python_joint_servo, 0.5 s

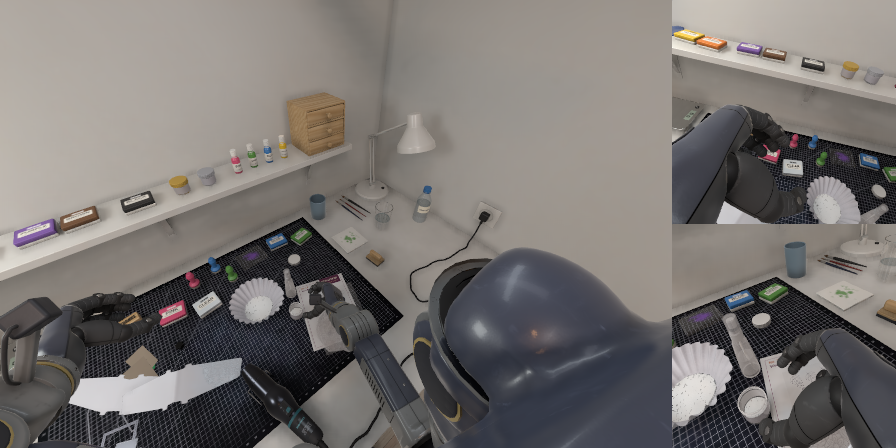R joints 21 -21 -9 105 3 -31 49, 443 -225 94, 51 43 -74, 64 -77 0, 59, tips 15 11 124, 24 84 125, 6 85 125, -10 40 66, -21 39 60. L joints -74 48 68 136 -20 -92 18, 444 74 391, 36 -63 -69, -89 -45 -4, 50, tips 16 -18 124, 21 -81 125, 4 -84 125, -12 -85 122, -27 -86 109. Torso joints 659. Camera 97 -52 765, 58 -45 -68, -61 -79 0
right.servo_j([0.358, -0.365, -0.149, 1.840, 0.050, -0.545, 0.856])
right.gripper.move(0.059)
right.move_thumb(0.015, 0.011, 0.124)
right.move_index(0.024, 0.084, 0.125)
right.move_middle(0.006, 0.085, 0.125)
right.move_ring(-0.010, 0.040, 0.066)
right.move_little(-0.021, 0.039, 0.060)
left.servo_j([-1.287, 0.832, 1.189, 2.366, -0.356, -1.612, 0.313])
left.gripper.move(0.050)
left.move_thumb(0.016, -0.018, 0.124)
left.move_index(0.021, -0.081, 0.125)
left.move_middle(0.004, -0.084, 0.125)
left.move_ring(-0.012, -0.085, 0.122)
left.move_little(-0.027, -0.086, 0.109)
torso.move(0.659)

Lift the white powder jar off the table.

right.servo_j([0.460, -0.269, -0.339, 1.614, -0.161, -0.424, 1.068])
right.gripper.move(0.058)
right.move_thumb(0.015, 0.010, 0.124)
right.move_index(0.024, 0.083, 0.125)
right.move_middle(0.006, 0.083, 0.125)
right.move_little(-0.021, 0.039, 0.059)
left.servo_j([-1.288, 0.832, 1.190, 2.367, -0.356, -1.612, 0.313])
left.gripper.move(0.059)
left.move_thumb(0.015, -0.010, 0.124)
left.move_index(0.021, -0.083, 0.126)
left.move_middle(0.004, -0.083, 0.125)
left.move_ring(-0.012, -0.084, 0.122)
